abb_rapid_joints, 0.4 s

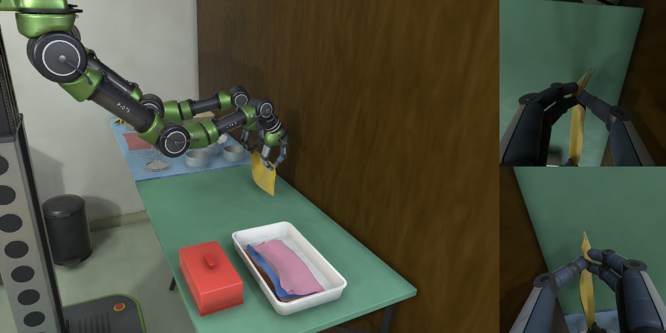R joints -11 41 63 -8 -66 -168, 757 -105 948, -2 0 -100, -100 1 2, 0, tips 0 1 143, 12 15 144, -12 12 146. L joints -12 42 61 -8 -65 -167, 758 89 946, -1 0 -100, 100 -1 -1, 0, tips 0 -1 143, 12 -15 144, -12 -11 147. Torso joints 643. Base. Camera 124 -1279 1523, 38 83 -40, 92 -40 3
T_ROB_R: MoveAbsJ [-10.6,41.0,63.2,-7.5,-65.6,-168.0], vmax, fine, tool0;
T_ROB_R: g_MoveTo 0.0;
T_ROB_R: Set_thumb [0.0,0.6,142.9];
T_ROB_R: Set_index [11.5,14.9,143.6];
T_ROB_R: Set_middle [-11.5,11.7,145.9];
T_ROB_L: MoveAbsJ [-12.4,41.8,61.4,-8.4,-64.6,-167.0], vmax, fine, tool0;
T_ROB_L: g_MoveTo 0.0;
T_ROB_L: Set_thumb [0.0,-0.9,143.4];
T_ROB_L: Set_index [11.5,-14.9,143.8];
T_ROB_L: Set_middle [-11.5,-11.1,147.2];
Set_torso [643.0];
Set_base [0.0,0.0,0.0];

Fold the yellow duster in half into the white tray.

T_ROB_R: Set_thumb [0.0,16.1,133.3];
T_ROB_R: Set_index [11.5,10.5,141.4];
T_ROB_R: Set_middle [-11.5,-6.0,138.9];
T_ROB_L: MoveAbsJ [-12.4,41.8,61.4,-8.5,-64.6,-167.0], vmax, fine, tool0;
T_ROB_L: Set_thumb [0.0,-17.8,133.2];
T_ROB_L: Set_index [11.5,-10.4,142.5];
T_ROB_L: Set_middle [-11.5,9.9,138.1];
Set_base [-0.9,-108.5,-0.1];
